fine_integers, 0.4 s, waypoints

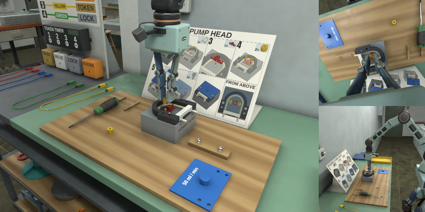R 546 -61 936, 1 0 -100, 0 100 0, 15. Base. Camera 65 -375 1191, 73 51 -45, 57 -82 0
54582,-6068,93632,-47,31339,-3,1456,0,0,0

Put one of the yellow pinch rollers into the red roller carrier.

54691,-6007,91372,-39,31327,7,908,-8,17,0
